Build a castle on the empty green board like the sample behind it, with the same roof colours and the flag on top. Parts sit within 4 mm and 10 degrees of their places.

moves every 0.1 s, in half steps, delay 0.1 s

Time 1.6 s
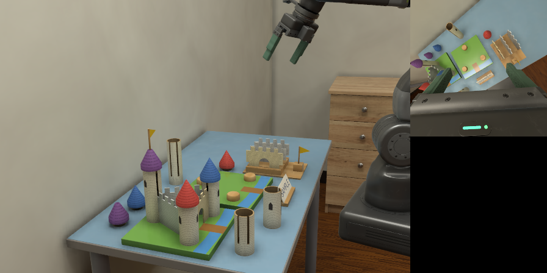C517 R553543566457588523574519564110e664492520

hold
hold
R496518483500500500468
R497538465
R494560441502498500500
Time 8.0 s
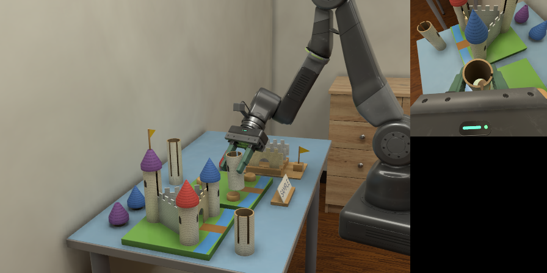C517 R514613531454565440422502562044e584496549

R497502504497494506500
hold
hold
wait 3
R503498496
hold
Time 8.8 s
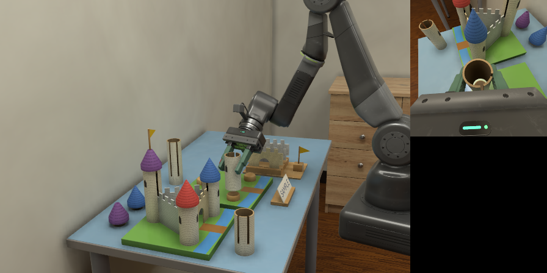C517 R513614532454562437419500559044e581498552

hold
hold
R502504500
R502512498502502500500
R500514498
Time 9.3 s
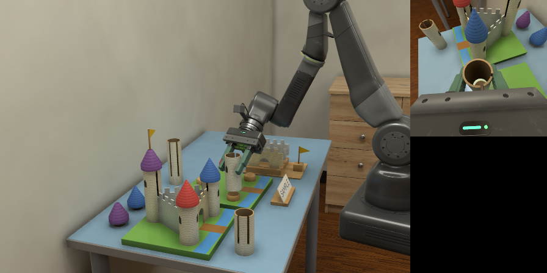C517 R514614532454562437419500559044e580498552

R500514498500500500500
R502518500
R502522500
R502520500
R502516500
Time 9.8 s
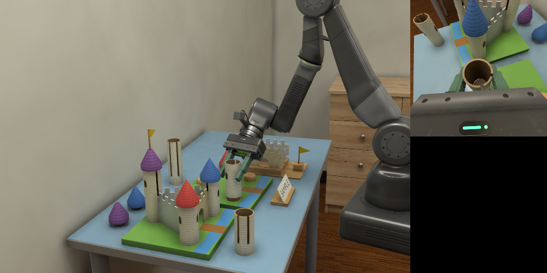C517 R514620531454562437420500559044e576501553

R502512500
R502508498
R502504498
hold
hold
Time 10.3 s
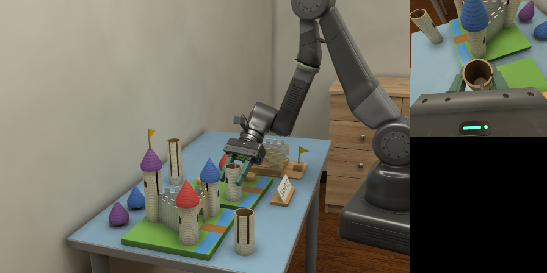C517 R514622531454562437420500559044e574502554

hold
R502498500500500500520
hold
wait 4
R503492504
R511476511
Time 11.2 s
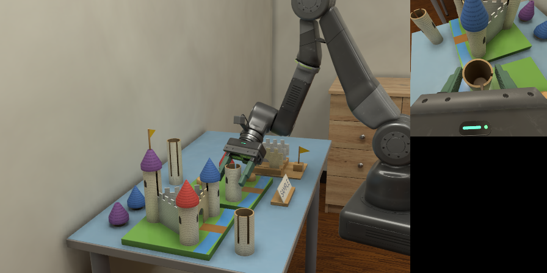C517 R514622531454562437420500559064e574502554

R517458520
R523442527
R509434541500510500500
R484430558498528502500
R457440569497542504514
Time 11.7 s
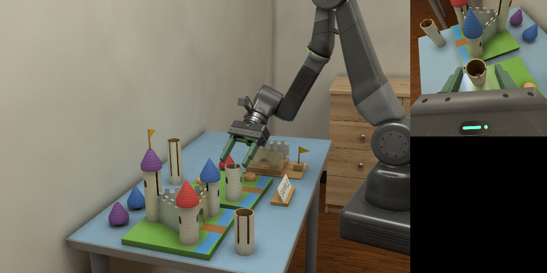C517 R516609540450562440423500564064e586496553

R436458572497550504500
R426476573497552504500
R426488571497554504500
R428494571499554504500
R428496571499554504500
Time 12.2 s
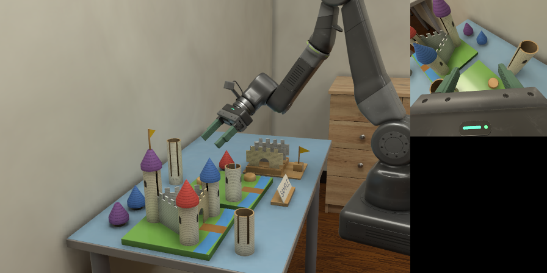C517 R499600559427559467459500591078e590494550

R430498571499550504500
R434502570499546504500
R446502559502538502500
R460502543502528502500
R476500525502516502500
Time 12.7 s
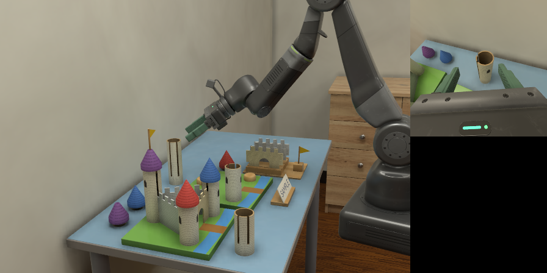C517 R482600576418557498498500600078e581497547

R490500511
R498498502500502500500
hold
R502500498
R494510499
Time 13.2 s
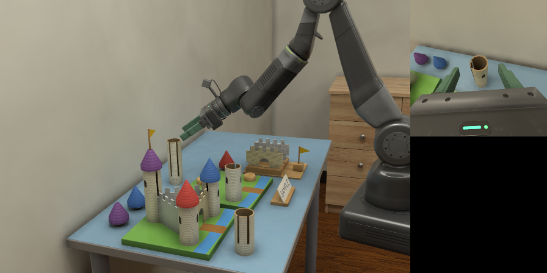C517 R480600579417556502503500600078e578498547

R478528499
R462546501
R453556502
R458552500
R468536500
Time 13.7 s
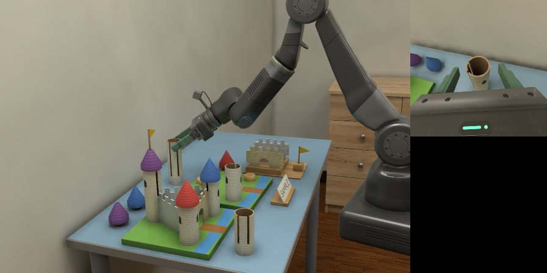C517 R471611579417556502502500600078e568504548

R482520500500500500488
R492510499
R498504500502500500465
hold
R502498498500500500500
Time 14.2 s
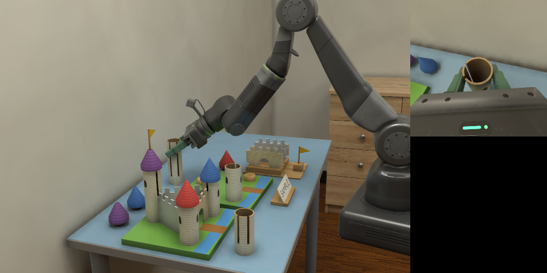C517 R467615579417556502502500600045e562509549

hold
R502488500
R502472500500498500500
R502460498500492500500
R505462495500484502500
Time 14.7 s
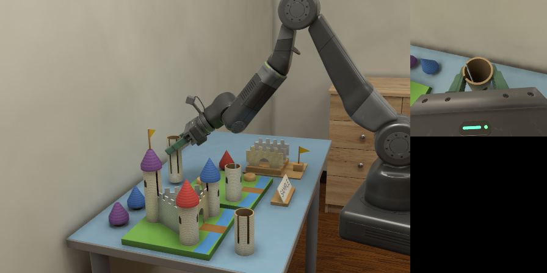C517 R467612579418557501501500600045e564508549

R507466493500476502500
R507468491500472500500
R512466487500468500500
R518466482500464500500
R525464479498458500500
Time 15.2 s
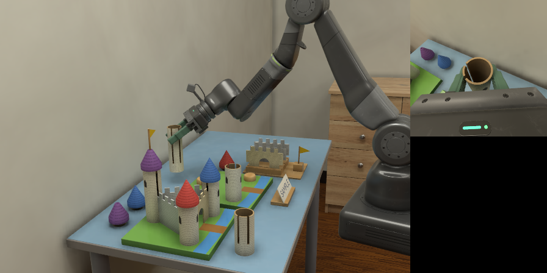C517 R469603576419556482477499597045e570505555

R534466474498450500500
R540472471500446500500
R547480468500446502500
R551490466498446502500
R553502467498446500500
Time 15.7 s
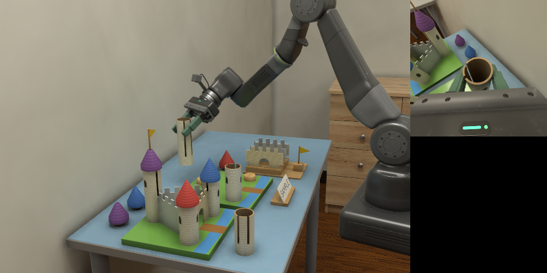C517 R479596569435556448437500578045e576504563

R551514468500446500500
R548522470500448500500
R542522475498456500500
R533518482498470502500
R520512488500482502500
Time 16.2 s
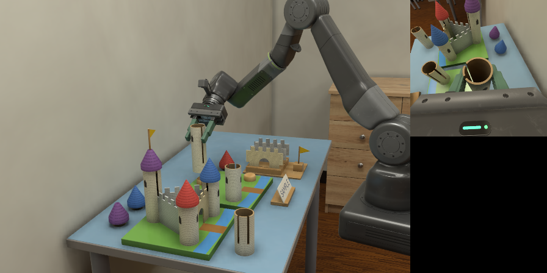C517 R491601562464556426410501544045e573509570

R509504493
hold
hold
hold
R502504500
R502512500
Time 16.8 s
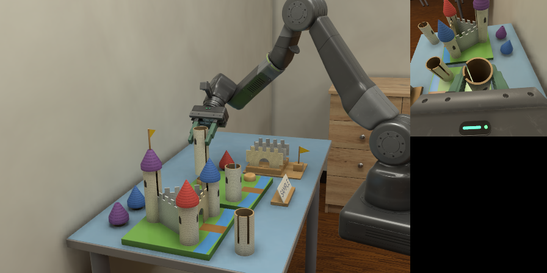C517 R492602561467556424408500539045e571510571

R500514498
R500514498
R502518498
R502522500
R502520500
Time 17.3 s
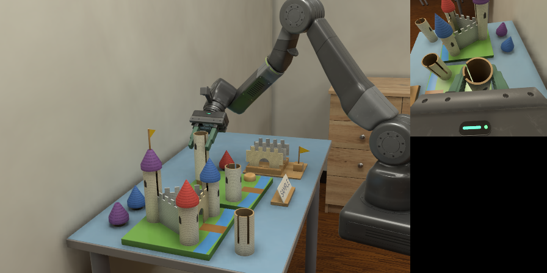C517 R492607561467556424408500539045e570512572

R502516498
R502512498
R500508498
hold
hold
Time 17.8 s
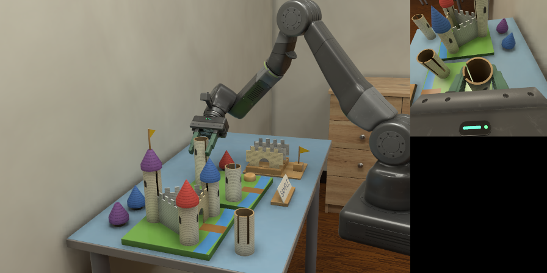C517 R492611561467556424408500540045e568514573

hold
R502500500500500500519
hold
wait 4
R504490503
R506476513
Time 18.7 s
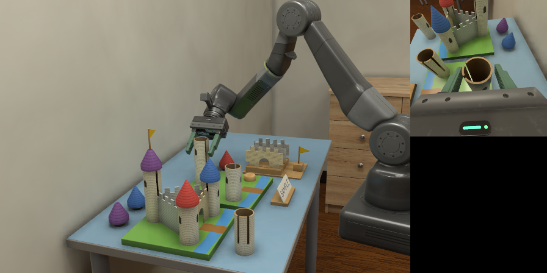C517 R492611561467556424408500540064e568514573

R513458524
R516446532
R522434515502498500500
R529426476
R535428434500498500514
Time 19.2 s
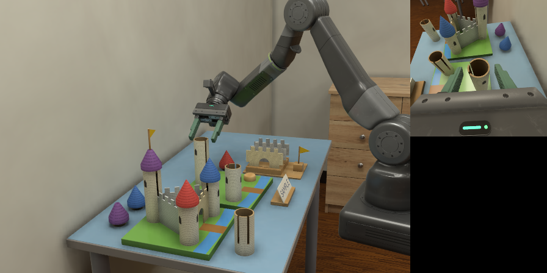C517 R495600567467556424408500539064e574509572

R535440406500496500500
R532454393502496498500
R533466387502496498500
R533476385
R536486384500496500500
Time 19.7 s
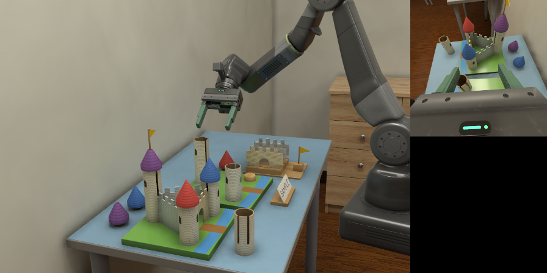C517 R504585543470558424407500537078e586496555

R536498384500496500500
R535512386502496500500
R533528389502496500500
R532544393500496498500
R532558399500496498500
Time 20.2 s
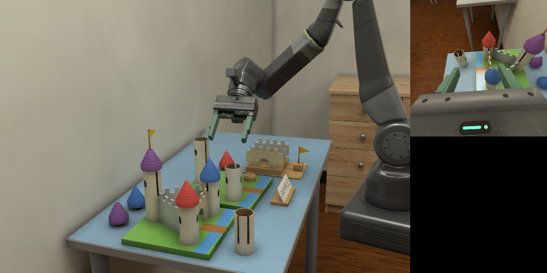C517 R513587512473559424406500534078e593491540

R529566405502496500500
R528572413
R525574421500498500500
R521564436500498500500
R516546456
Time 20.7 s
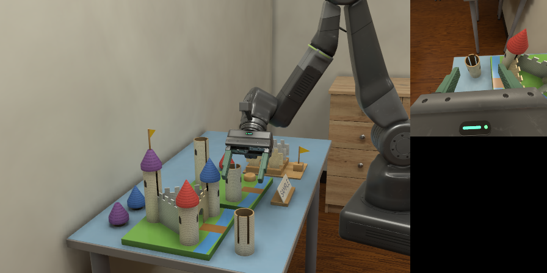C517 R520605487475560424405500531078e584494531

R509524475
R505508491
R502500498
hold
hold
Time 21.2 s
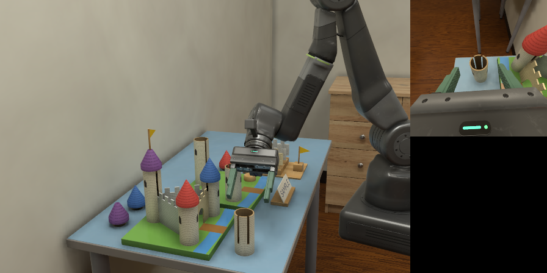C517 R522611481475560424405500531078e578496527

hold
hold
R500498502
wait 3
R498520486
R492540471
R487556458
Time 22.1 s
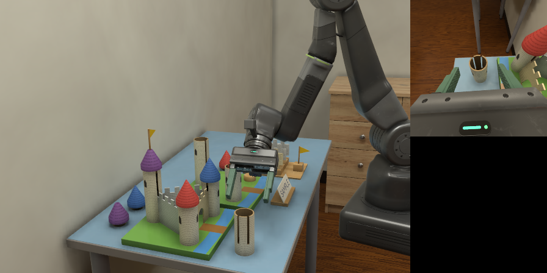C517 R522613480475560424405500531078e577497526

R488556456
R491546464
R493530477500500500488
R498516488
R501508494500500500466
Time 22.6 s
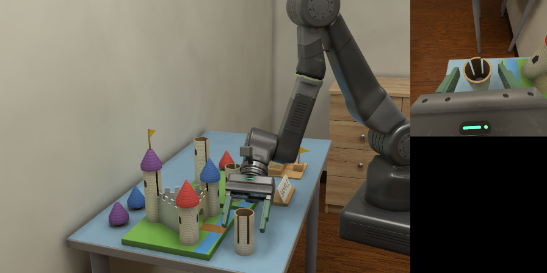C517 R518625470476560424405500530078e564505517

hold
hold
hold
R502496500500500500497
R504474503500502500496
R511448508500504500508
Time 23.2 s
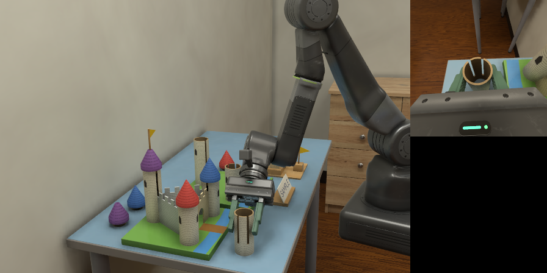C517 R518626469476560424405500530044e563506516

R533426527500510500500
R556418546500516500500
R574424566500518500500
R576438583500520500500
R565454599500524500500
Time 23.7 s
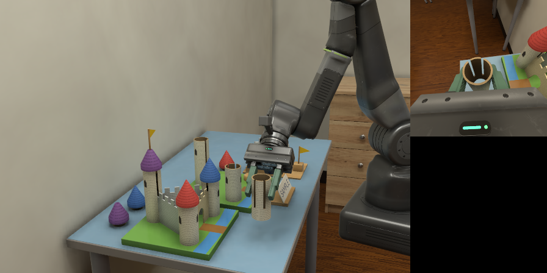C517 R530607480466560428409500542044e587492523

R551468614500526500500
R538482626500526500500
R527490631500526500500
R517498633500526498500
R508502636500526498500
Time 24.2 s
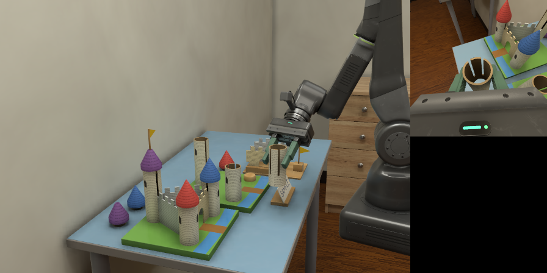C517 R542601512450560437422500562044e610486533

R498510637502526500500
R488516636502526500500
R472524634500526498500
R461530630500524500500
R448538618502522500500
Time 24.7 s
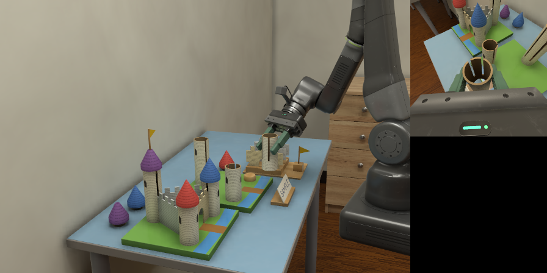C517 R539604547437560450438501579044e608488547

R442542603502520500500
R450538576500514500500
R465526548500510500500
R481514524
hold
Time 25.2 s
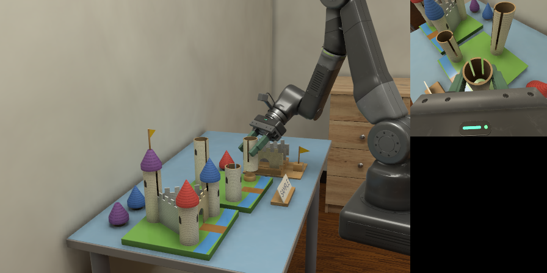C517 R527613567431560459449500586044e595496564

hold
hold
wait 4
R502506498
R504512497
R504514499
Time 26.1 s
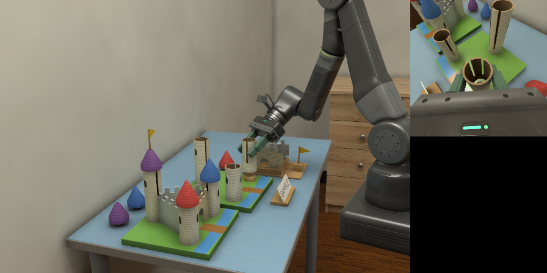C517 R527614568431560459449500586044e594497565

R502514498
R500520498
R500524498
R500520500
R502514498
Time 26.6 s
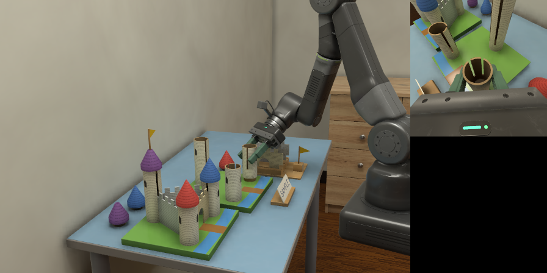C517 R527620568431560459449500586044e590499568

R502510498
R500508498
R500506498
hold
hold
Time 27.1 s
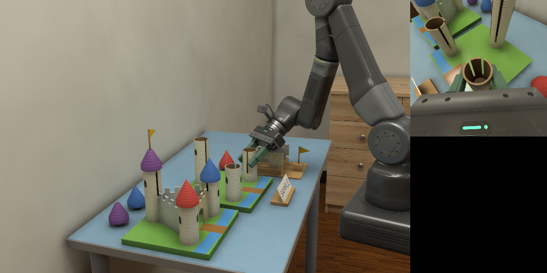C517 R527622568431560459449500586044e588501570

R502500500500500500520
hold
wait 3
R500498498
R502496498
R510484503
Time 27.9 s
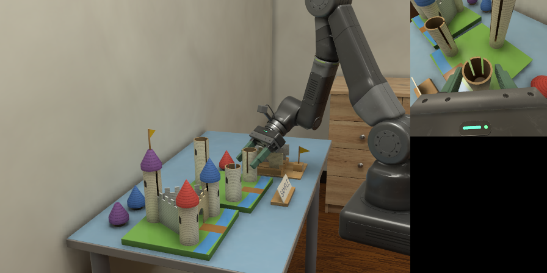C517 R527622568431560459449500586064e588501570

R519468511
R528450516
R535438523502504498500
R541434540505518493500
R543438558506532487462
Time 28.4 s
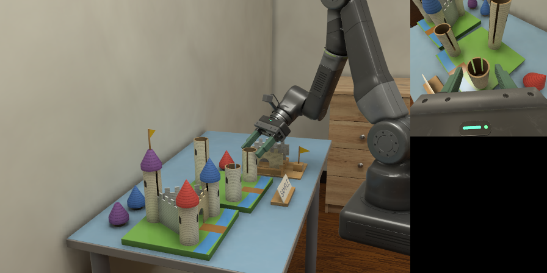C517 R533613571431561461450500587064e599495565

R541454572506542483500
R538470578507546481500
R536484579505548478500
R538494580503548478500
R538508580501548478500
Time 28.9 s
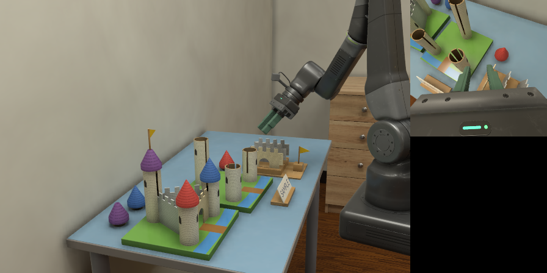C517 R544602590432573490485500599026e615488550

R538520580501548478500
R538532576499546480500
R537536569498542482500
R529534552498532486500
R520526535497520492500
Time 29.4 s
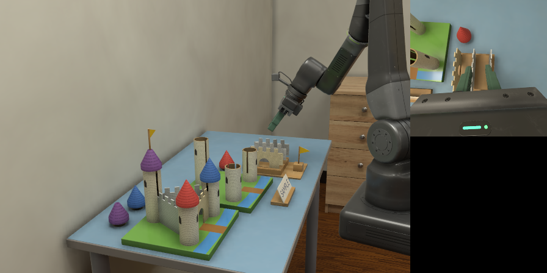C517 R554608610448584514527500596026e615488553

R510514517499510496500
R503504504
hold
hold
R492530501
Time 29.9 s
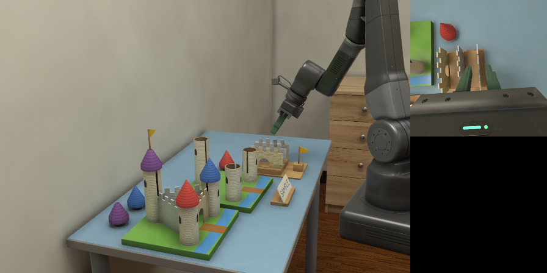C517 R556611615453587518536500593026e614489557

R485560504
R485568504
R490550503500500500497
R494528499
R498512498
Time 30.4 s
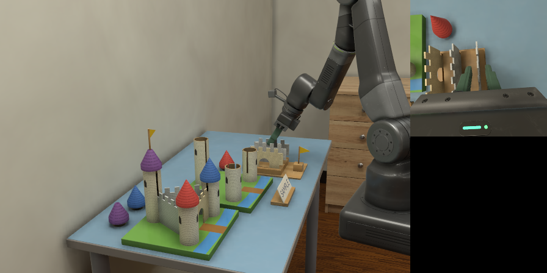C517 R554624616453587518536500593026e605494567

R500504498502500500474
hold
hold
hold
R500492498
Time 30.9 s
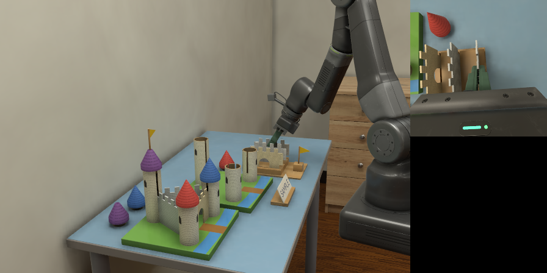C517 R553625616453586518536500593002e604495569

R500482498
R500470500
R498456498502502500500
R493432491512508504500
R484410482521512509500
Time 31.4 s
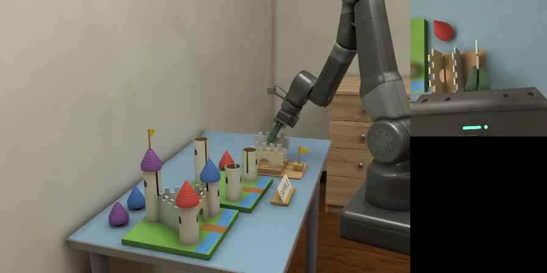C517 R553618616453586520537498593002e608493564

R474400470525516511500
R468402466522518513500
R465406459520518515500
R460410454518518517500
R451412443514518518500
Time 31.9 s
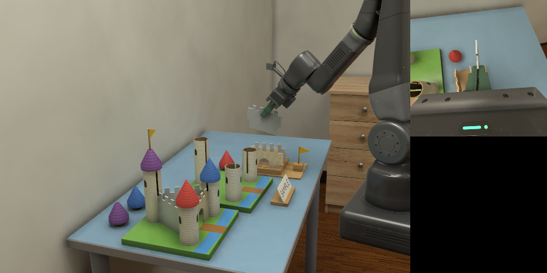C517 R545593608449574544552485584002e618485538

R443416430508516517500
R436432417498516514500
R432458406489514511500
R426482403483516504500
R425502399480516497500
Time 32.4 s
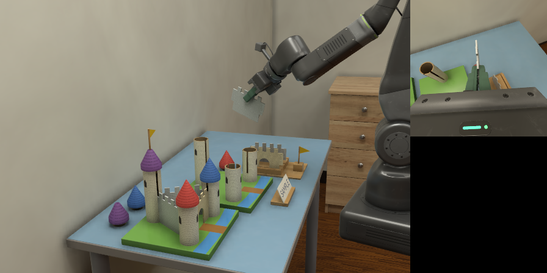C517 R529576587448568553566492575002e628485527

R427516396477516491500
R429522396476518487500
R433526400476518485500
R439528409478516485500
R455522431483510490500
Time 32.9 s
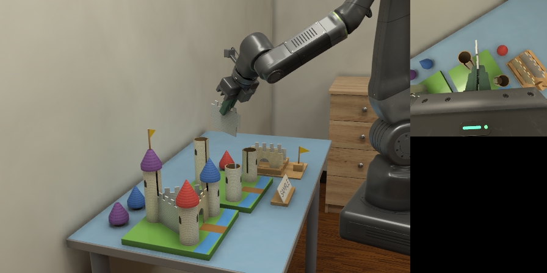C517 R510581560464582545577499564002e612486527

R470514454489506492500
R487504478
hold
hold
hold
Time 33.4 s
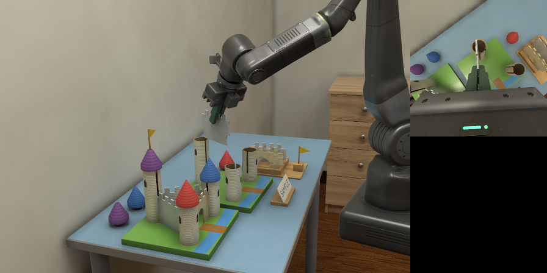C517 R504583551470586540580500560002e602488524

R502500502
hold
R501500504
hold
hold
hold
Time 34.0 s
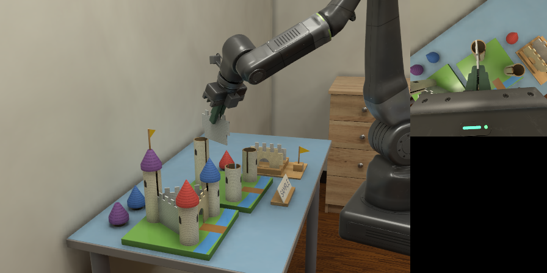C517 R504583552470586540580500560002e602488524

R502504502
R504510503498502500500
R504514503
R502518500500500500500
R500536500
R500558500
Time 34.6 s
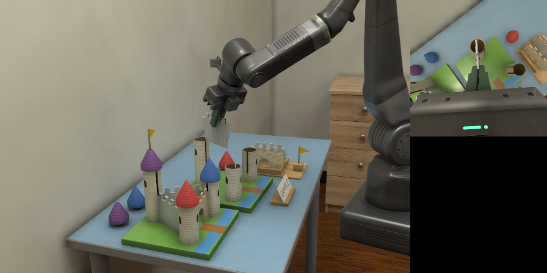C517 R505586552470587540580500560002e600488524

R502568502
R502570500
R502568500
R502568500
R502568500
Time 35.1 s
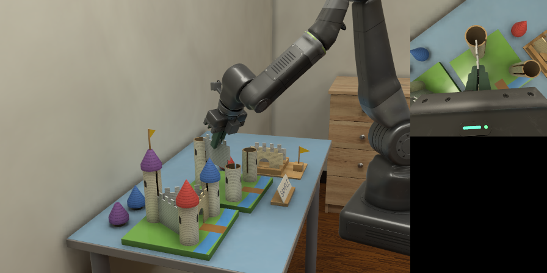C517 R504604552470587540580499560002e589491524

R502566500
R502554500
R502538500
R502522500
R502514500
